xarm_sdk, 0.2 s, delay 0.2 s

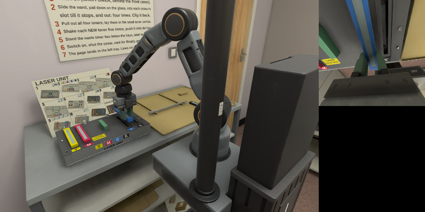R 422 173 108, 0 -1 -100, 1 -100 1, 25. Base. Camera -308 491 495, 75 -52 -40, -59 -81 -4
arm.set_servo_cartesian([422.5, 173.3, 108.3, 179.7, 0.1, 0.3])
arm.set_gripper_position(226)
base.move(0.0, 0.0, 0.0)

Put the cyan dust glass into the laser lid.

arm.set_servo_cartesian([424.4, 181.7, 89.7, 180.0, -0.1, 0.3])
arm.set_gripper_position(155)
